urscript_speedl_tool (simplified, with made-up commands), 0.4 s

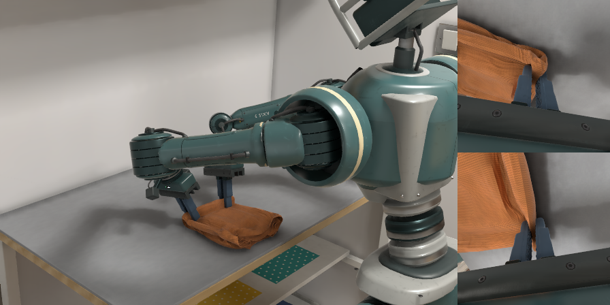R 18 744 1509, 9 96 -28, -68 26 69, 8. L -65 741 1425, 43 90 8, -68 26 69, 8. Base. Camera 1545, 1 37 93, 100 -4 0

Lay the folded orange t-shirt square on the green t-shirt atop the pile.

right: speedl(in_tool([0.006, -0.020, -0.048, -0.09, 0.01, -0.02]), a=5)
right: rq_move(245)
left: speedl(in_tool([-0.016, -0.019, -0.044, -0.08, 0.00, 0.02]), a=5)
left: rq_move(245)
set_base([0.000, 0.000, 0.000])
